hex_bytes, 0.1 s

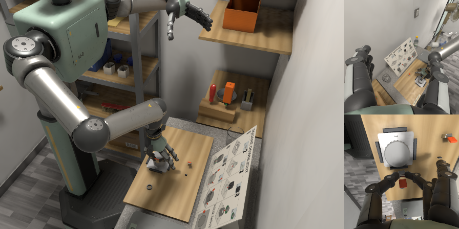R -45 992 773, 6 100 -2, 95 -7 -31, 9, tips 0 -14 144, 23 81 144, 0 13 145, -23 80 144. L 73 484 960, 40 41 -82, -92 16 -36, 126, tips 0 76 145, 23 -74 147, 0 -74 147, -23 -74 147. Camera 1085, 1 69 73, 100 -2 0

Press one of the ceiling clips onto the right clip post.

8087F9837800800800FFF8008008008008008008008008008007F4806800800800800800800000800800800800800800800800800800800800
